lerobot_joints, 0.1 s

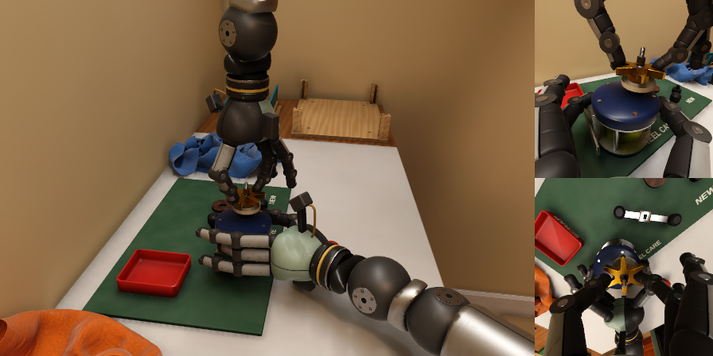R joints 104 34 -118 87 -71 12 -88, 588 -235 125, 0 0 -100, -62 -78 0, 31, tips 0 -27 144, 23 79 145, 0 22 146, -23 77 145. L joints 10 -5 -50 79 14 -5 94, 585 -214 69, 81 -58 -8, -58 -81 0, 80, tips 0 52 145, 23 -77 145, 0 -46 147, -23 -77 145. Torso joints 803. Base. Camera 486 369 447, 10 -89 -44, -99 -13 3
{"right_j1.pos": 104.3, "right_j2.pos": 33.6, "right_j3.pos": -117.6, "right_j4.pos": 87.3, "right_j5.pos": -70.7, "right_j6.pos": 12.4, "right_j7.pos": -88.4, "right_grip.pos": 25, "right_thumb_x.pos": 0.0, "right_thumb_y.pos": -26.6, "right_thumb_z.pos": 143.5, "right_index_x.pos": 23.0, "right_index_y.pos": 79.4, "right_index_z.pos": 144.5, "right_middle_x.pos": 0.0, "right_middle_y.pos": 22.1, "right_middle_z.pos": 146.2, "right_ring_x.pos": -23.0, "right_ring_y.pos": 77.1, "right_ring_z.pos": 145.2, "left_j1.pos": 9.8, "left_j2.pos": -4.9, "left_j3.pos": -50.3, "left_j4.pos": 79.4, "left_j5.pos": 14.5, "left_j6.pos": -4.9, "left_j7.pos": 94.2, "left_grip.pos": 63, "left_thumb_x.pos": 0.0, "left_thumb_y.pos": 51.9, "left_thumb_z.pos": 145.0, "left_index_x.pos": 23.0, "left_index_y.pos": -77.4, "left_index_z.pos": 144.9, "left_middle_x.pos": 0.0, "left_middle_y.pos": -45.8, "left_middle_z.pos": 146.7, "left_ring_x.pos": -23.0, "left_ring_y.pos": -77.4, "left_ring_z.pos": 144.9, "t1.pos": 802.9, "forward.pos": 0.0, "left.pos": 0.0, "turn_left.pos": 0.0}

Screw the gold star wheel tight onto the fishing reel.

{"right_j1.pos": 107.5, "right_j2.pos": 33.8, "right_j3.pos": -117.9, "right_j4.pos": 88.3, "right_j5.pos": -72.2, "right_j6.pos": 14.7, "right_j7.pos": -88.2, "right_grip.pos": 20, "right_thumb_x.pos": 0.0, "right_thumb_y.pos": -25.6, "right_thumb_z.pos": 143.5, "right_index_x.pos": 23.0, "right_index_y.pos": 79.3, "right_index_z.pos": 144.6, "right_middle_x.pos": 0.0, "right_middle_y.pos": 17.3, "right_middle_z.pos": 145.0, "right_ring_x.pos": -23.0, "right_ring_y.pos": 77.8, "right_ring_z.pos": 145.0, "left_j1.pos": 9.8, "left_j2.pos": -4.8, "left_j3.pos": -50.2, "left_j4.pos": 79.5, "left_j5.pos": 14.4, "left_j6.pos": -5.0, "left_j7.pos": 94.3, "left_grip.pos": 52, "left_thumb_x.pos": 0.0, "left_thumb_y.pos": 12.1, "left_thumb_z.pos": 138.0, "left_index_x.pos": 23.0, "left_index_y.pos": -77.5, "left_index_z.pos": 144.9, "left_middle_x.pos": 0.0, "left_middle_y.pos": 11.5, "left_middle_z.pos": 125.8, "left_ring_x.pos": -23.0, "left_ring_y.pos": -77.5, "left_ring_z.pos": 144.9, "t1.pos": 802.6, "forward.pos": 0.0, "left.pos": 0.0, "turn_left.pos": 0.0}
